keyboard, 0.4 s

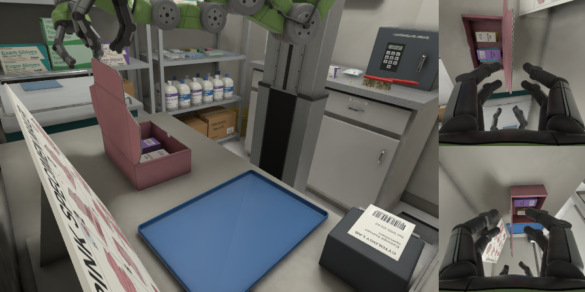R -371 149 767, 30 88 -38, 78 0 62, 44, tips 18 -30 146, 18 30 146, -18 30 147, -18 -31 146. L -247 80 615, -14 98 -11, -77 -17 -62, 36, tips 18 26 147, 18 -26 147, -18 -26 147, -18 26 147. Base. Camera 1279, 2 46 89, 100 -5 0

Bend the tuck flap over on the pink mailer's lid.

R> x1 L> a5 f31 s3 x9 thumb 0 -6 0 index 0 5 0 middle 0 6 0 ring 0 -5 0
